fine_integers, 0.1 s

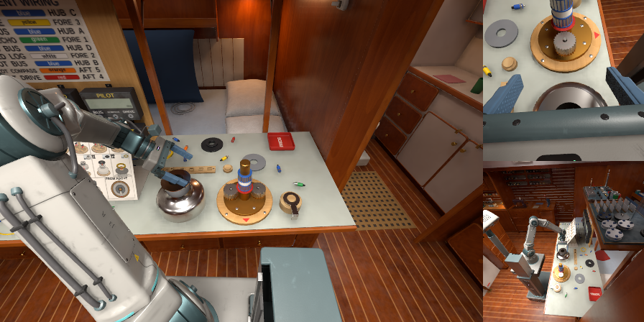R 117 -399 179, -75 -5 -66, -6 100 -1, 110. Base. Head -89 43. Camera -75 67 653, 2 -73 -68, -100 -2 0
11688,-39913,17947,684,-22846,404,10989,0,0,0,-15500,7516

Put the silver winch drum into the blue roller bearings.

15207,-39749,17226,707,-22785,390,10989,11,0,2,-15497,7516
